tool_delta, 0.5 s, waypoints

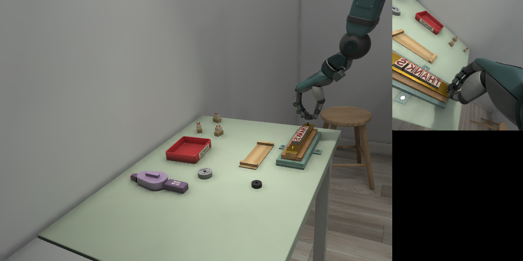R 301 391 985, 0 100 0, -78 0 63, 16, tips 15 26 124, 21 60 124, 4 55 126. Base. Camera 473, -4 39 92, 100 10 0

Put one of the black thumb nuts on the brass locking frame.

R499500504500500501486t498511497i499498499m501491495 B500500500
